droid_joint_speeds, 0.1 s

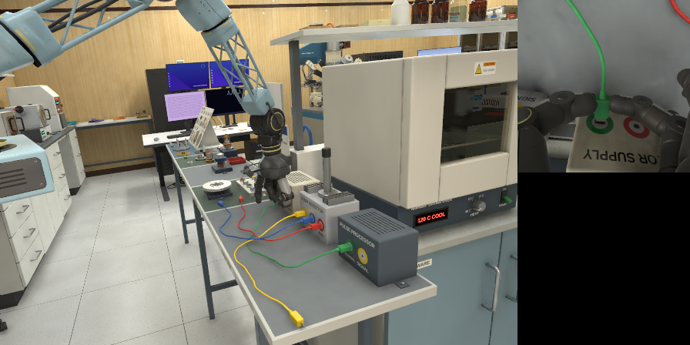R joints 5 58 4 93 -8 25 -73, 794 -17 897, 9 0 -100, 21 98 2, 11, tips 0 -20 157, 30 95 176, 0 15 159, -30 94 176. Torso joints 680. Camera 99 -828 1308, 59 76 -27, 78 -62 -8

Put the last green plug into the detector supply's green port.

[0.01, 0.01, 0.00, -0.02, 0.00, 0.01, -0.01, 1.00, 0.000, 0.000, 0.000, 0.000, 0.000, 0.000, 0.000, 0.000, 0.000, 0.000, 0.000, 0.000, 0.000]
